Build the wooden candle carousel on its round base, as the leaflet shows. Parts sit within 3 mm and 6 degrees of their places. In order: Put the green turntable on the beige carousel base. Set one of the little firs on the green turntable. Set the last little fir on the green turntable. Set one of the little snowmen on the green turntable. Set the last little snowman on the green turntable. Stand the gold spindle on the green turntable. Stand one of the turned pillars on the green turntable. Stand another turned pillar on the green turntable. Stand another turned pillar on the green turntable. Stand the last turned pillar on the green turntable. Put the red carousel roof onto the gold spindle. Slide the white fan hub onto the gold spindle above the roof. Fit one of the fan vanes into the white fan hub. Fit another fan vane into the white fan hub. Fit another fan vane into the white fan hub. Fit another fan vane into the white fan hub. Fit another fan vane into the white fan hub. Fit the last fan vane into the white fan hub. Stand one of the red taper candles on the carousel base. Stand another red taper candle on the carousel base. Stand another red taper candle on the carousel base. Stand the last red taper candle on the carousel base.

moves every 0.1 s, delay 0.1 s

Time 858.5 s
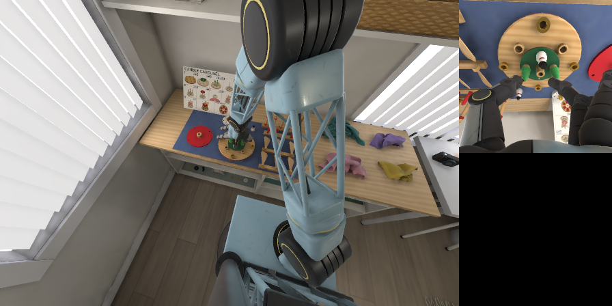C559 R516689392504596529405495530051t500462676i530624658m500536678r470620661e524522317

R518496523495504502500i500501499r500505496e529503517
R523499530494505503500r500505496e528509522
R526501536493506503500e525513526
R529504541492506504500r500501499e524519531
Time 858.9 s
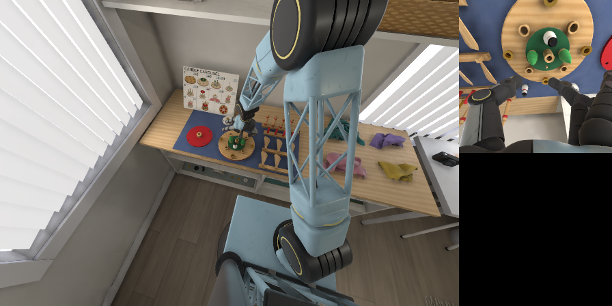C559 R525688405503598520407495537051t500461676i530625657m500536678r470624658e536525326

R531508545491507505500r500501499e528525536
R532512547492507505500
R531514546493506505500
R525515536494505504500r500502498
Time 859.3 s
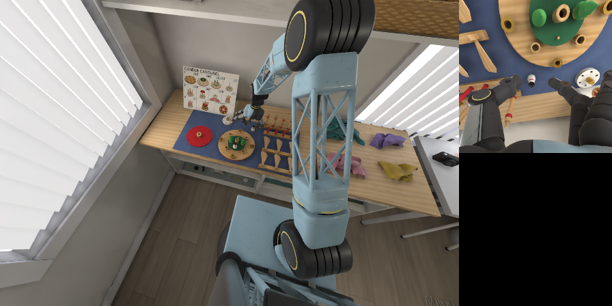C559 R538693424497600507412494547051t500461676i530625657m500536678r470623658e548538342

R518517525496504503500
R508516514
R503512505
R500506500
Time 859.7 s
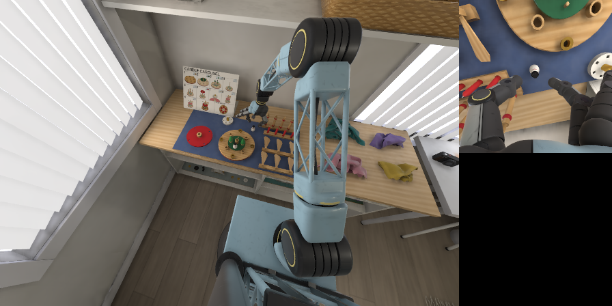C559 R543699431495600503414494550051t500461676i530625657m500536678r470623659e553547350

R500502499
R500500500500500500500
hold
Rr500502498
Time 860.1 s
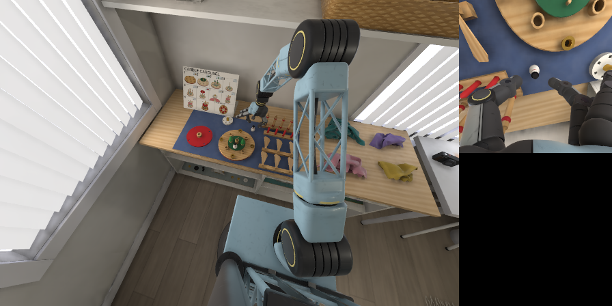C559 R543700431495600503414494550051t500461676i530625657m500536678r470623659e553547350

R500510499t500504500m500496500
R500523500
R500528500t500504500m500496500
R500523500t500504500m500496500
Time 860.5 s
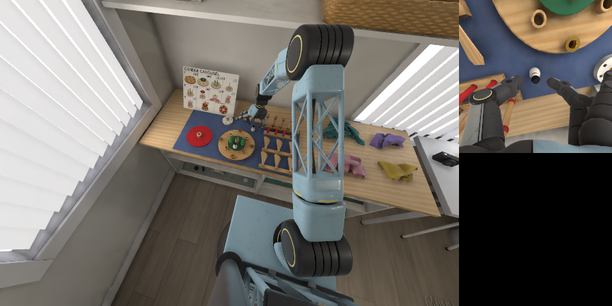C559 R543707431495600503414494550044t500465676i530625657m500532678r470622660e553551353

R500514499t500504500m500496500
Rt500504500m500496500
Rt500504500m500496500
Rt500504500m500496500
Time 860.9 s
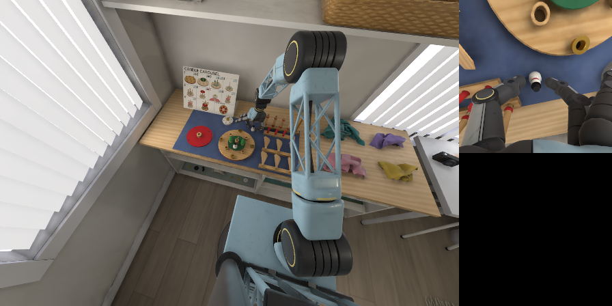C559 R543711431495600503414494550035t500469675i530625657m500528678r470622660e553554355

Rt500504500m500496500
Rt500504500m500496500
Rt500504500m500496500
Rt500504500m500496500
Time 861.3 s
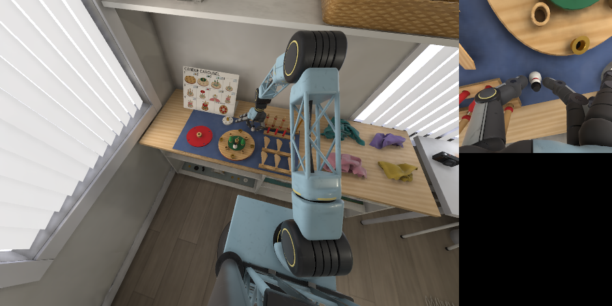C559 R543711431495600503414494550026t500474675i530625657m500523678r470622660e553554355

Rt500504500m500496500
Rt500504500m500496500
Rt500504500m500496500
Rt500504500m500496500
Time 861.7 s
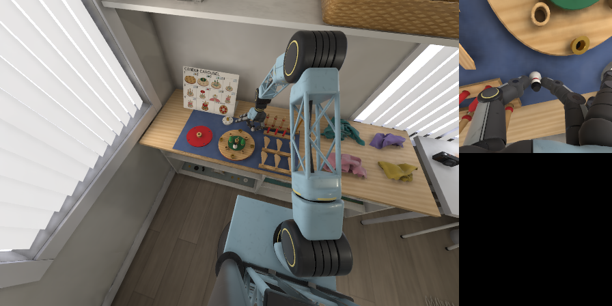C559 R543711431495600503414494550017t500478675i530625657m500518678r470622660e553554355

Rt500504500m500496500
Rt500499500m500499500
R499495499t500503499i500497503m500493497r500501499
R496489497500499500500t500508497i500493506m500486494r500497502
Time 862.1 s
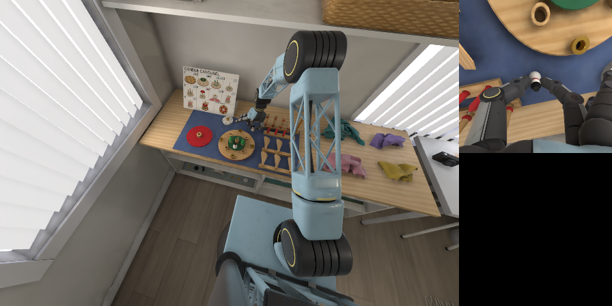C559 R543710431495600503414494550014t500479676i530625657m500517678r470622660e553553354

R487483489500496500500t500511496i500493506m500484493r500493505
R475478481500493500500i500492506r500493506
R463477471500490500500t500511496i500492506r500495503
R456478464500488500500i500492506r500498501e478474477
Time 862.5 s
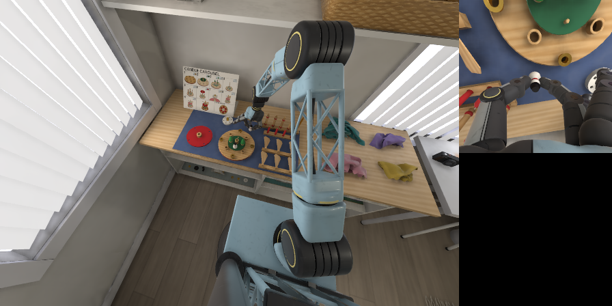C559 R533702423494600503409493541011t500480675i530615665m500515677r470611668e549545348

R457483464499489500500i500492505m500485494r500497502
R461489468499490500500i500492505r500493504
R473497477499493500500i500492505
R484503486499496500500i500492505
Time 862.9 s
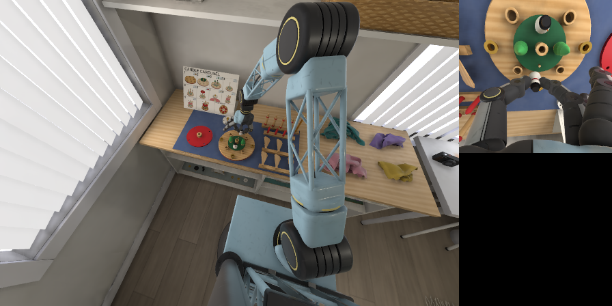C559 R517697410494600502404494527011t500481675i530605671m500515677r470604672e541537340

R493506494r500495502
R498506498r500495502
Ri500499500r500495502
Rr500495502
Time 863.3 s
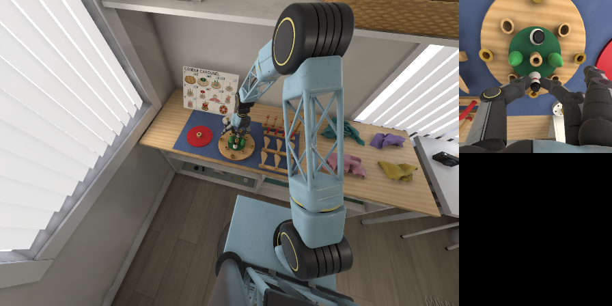C559 R515699408494600501404494526011t500481675i530599675m500515677r470598675e540538341

R500500500
Ri500497501
hold
Ri500496501
hold
R500500500500500499500
R500501500
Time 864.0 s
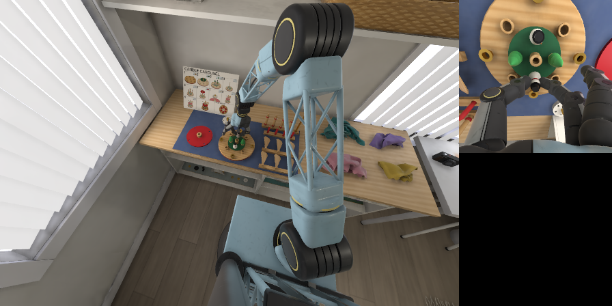C559 R515699408495600501404494526011t500481675i530594676m500515677r470595676e539538341

R499503500500499499500
R500505501
R500505500
R500505500
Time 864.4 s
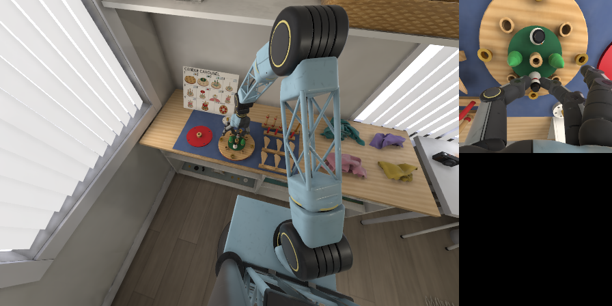C559 R514701408495600501403495526011t500481675i530594676m500515677r470595676e538539342

R500504500
R500504500
hold
hold
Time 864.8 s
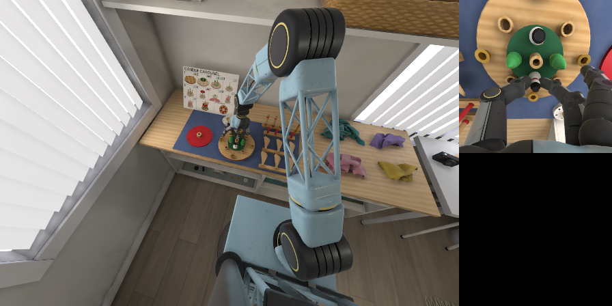C559 R514703408495600501403495526011t500481675i530594676m500515677r470595676e538540343

hold
Rt500507498m500491497
R500499500t500502499m500498499
Rt500499500m500501500
hold
Rt500499500
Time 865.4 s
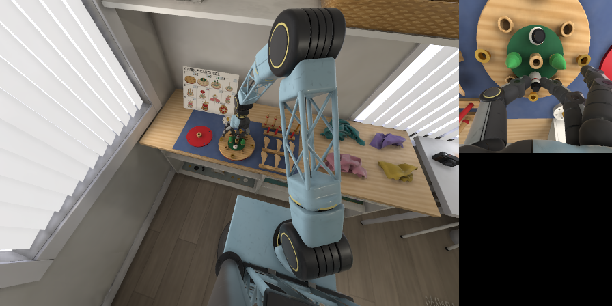C559 R514703408495600501403495526015t500479675i530594676m500517677r470595676e538540343

R500499500t500499500m500500499
R501496500t500496500i500502499m500504500r500502499
R501490500t500491500i500513494m500510500r500513493
R502481500500501500500t500490500i500517491m500511501r500520489
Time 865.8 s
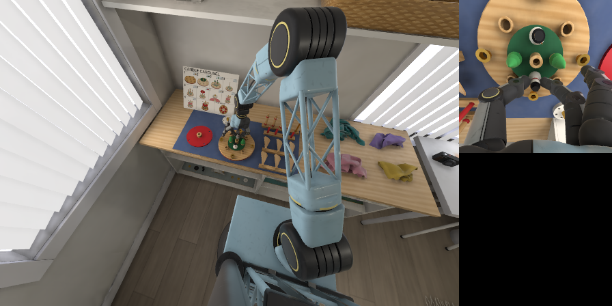C559 R515701408495600501403495526022t500475676i530598674m500521677r470598674e539539342

R506472501500502500500t500493500i500520488r500520488
R520469503500504500500t500497500i500517488r500516489
R535470506500507500500i500512491r500510492
R549475509500510500500i500507494r500506495
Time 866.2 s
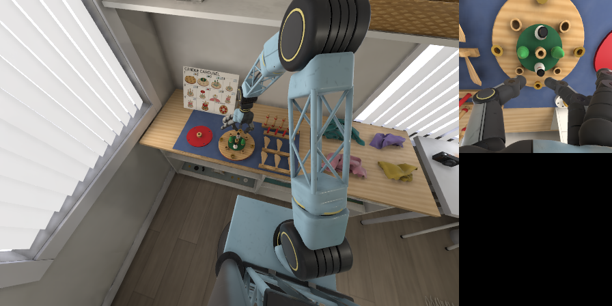C559 R523688410496600502405495532036t500469676i530621660m500529678r470621660e544532335

R557480511500512500500r500504497e524491492
R562485511500513500500i500502498e524494495
R563488511500513500500e525497498
R563488511500513500500e525498499
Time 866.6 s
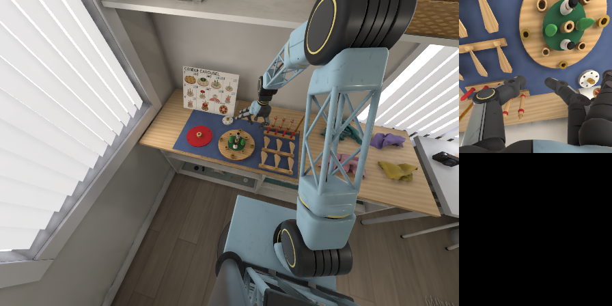C559 R548681415496600503413495549036t500469676i530624657m500529678r470624658e555528333

R563488511500513500500e524500499
R562489510500513500500r500502498e524501500
R563490509500514500500e523502501
R563489510500514500500
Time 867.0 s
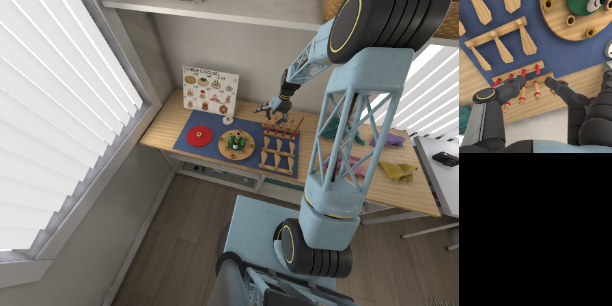C559 R576676419496600504424494565036t500469676i530624657m500529678r470623659e566529333

R563489510500514500500
R562490510500514500500
R562492511501513500500
R558494510501512500500
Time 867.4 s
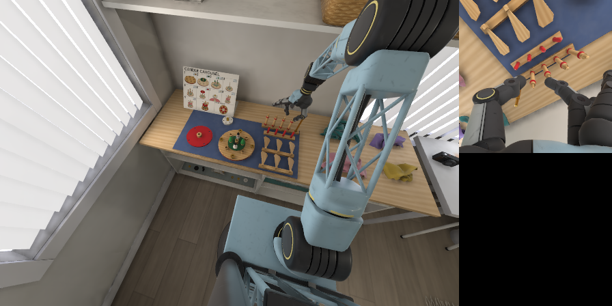C559 R603672424496600505440494579036t500469676i530624657m500529678r470623659e576532334

R550496509500511500500
R535503506500508499500
R521510504500505499500
R509519502
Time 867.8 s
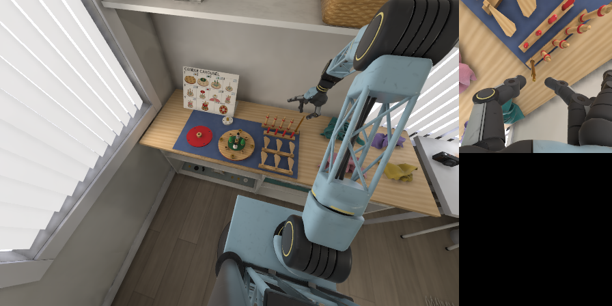C559 R619673427497600505450494586036t500469676i530624657m500529678r470623659e583537338

R502525500
R499528499
R499527500e500512511
R500521500
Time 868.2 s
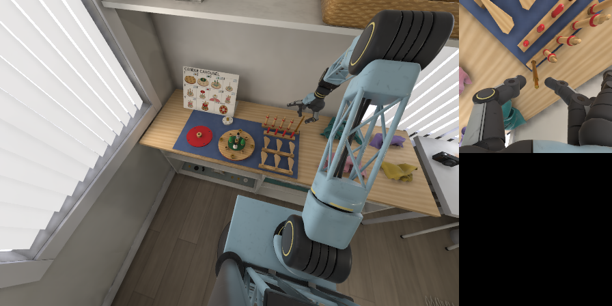C559 R620684427497600505450494587036t500469676i530624657m500529678r470623659e585542342

R500514500
hold
hold
R500500500
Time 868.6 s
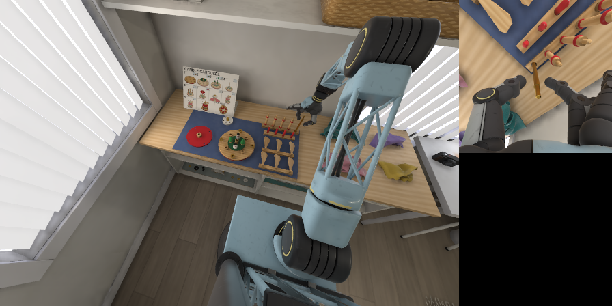C559 R620688427497600505450494587036t500469676i530624657m500529678r470623659e585544344

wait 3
R499501500t500503500m500497500r500502498
Rt500505500m500495500
R499501501
Rt500504500m500495500
